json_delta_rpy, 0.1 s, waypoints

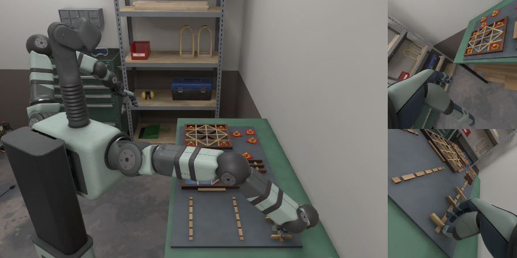R 292 -645 49, 0 1 -100, 87 50 1, 17, tips 12 25 105, 20 54 105, 5 54 105, -8 34 55. L 483 183 253, 0 0 -100, -100 0 0, 81, tips 13 10 103, 18 -89 104, 3 -89 105, -11 -90 102. Base. Camera -457 -706 834, 76 43 -48, 49 -87 1

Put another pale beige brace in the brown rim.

{"right": {"position": {"x": 0.2, "y": -1.0, "z": -13.5}, "rotation": {"roll": -0.1, "pitch": -0.1, "yaw": -0.5}, "grip": 0.20, "thumb": {"thumb_x": 0.2, "thumb_y": 0.1, "thumb_z": 0.0}, "index": {"index_x": 0.0, "index_y": 0.1, "index_z": 0.0}, "middle": {"middle_x": 0.0, "middle_y": -0.8, "middle_z": 0.0}, "ring": {"ring_x": 0.0, "ring_y": 0.0, "ring_z": 0.1}}, "left": {"position": {"x": 0.0, "y": 0.7, "z": -0.1}, "rotation": {"roll": -0.1, "pitch": 0.0, "yaw": 0.0}}, "base": {"forward": 0.0, "left": 0.1, "turn_left": 0.0}}
